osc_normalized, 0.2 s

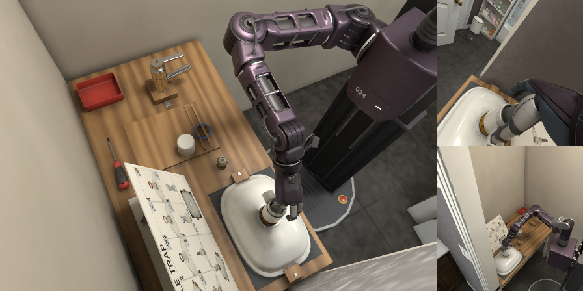R 468 53 225, 0 0 -100, 44 90 0, 75, tips 13 -4 105, 20 83 105, 5 84 105, -8 34 55, -18 32 50. Camera 791 102 1021, -32 -31 -90, -77 63 6

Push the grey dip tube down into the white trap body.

[-0.005, 0.001, -0.009, 0.000, 0.000, 0.000, -0.87, 0.000, 0.000, 0.000, 0.000, 0.000, 0.000, 0.000, 0.000, 0.000, 0.000, 0.000, 0.000, 0.000, 0.000, 0.000]
